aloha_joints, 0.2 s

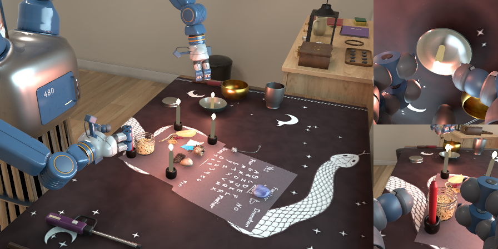R joints 59 89 45 74 11 66 -41, 483 -144 119, 12 99 -1, 99 -12 0, 39, tips 0 -32 108, 15 31 109, -15 30 110. L joints 36 55 25 83 -49 37 -48, 567 315 132, 20 -12 -97, -48 85 -20, 30, tips 0 27 108, 15 -25 109, -15 -26 110. Torso joints 233. Camera 987 -933 640, -31 82 -48, 93 36 2
[0.634, 0.966, 0.439, 1.455, -0.861, 0.648, -0.833, 0.26, 0.000, 0.027, 0.108, 0.015, -0.025, 0.109, -0.015, -0.026, 0.110, 1.038, 1.562, 0.780, 1.286, 0.190, 1.145, -0.720, 0.34, 0.000, -0.032, 0.108, 0.015, 0.031, 0.109, -0.015, 0.030, 0.110, 0.233]

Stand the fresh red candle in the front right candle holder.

[0.634, 0.967, 0.439, 1.454, -0.861, 0.648, -0.833, 0.26, 0.000, 0.027, 0.108, 0.015, -0.025, 0.109, -0.015, -0.026, 0.109, 1.061, 1.511, 0.787, 1.311, 0.200, 1.170, -0.702, 0.34, 0.000, -0.032, 0.108, 0.016, 0.030, 0.109, -0.015, 0.031, 0.110, 0.233]
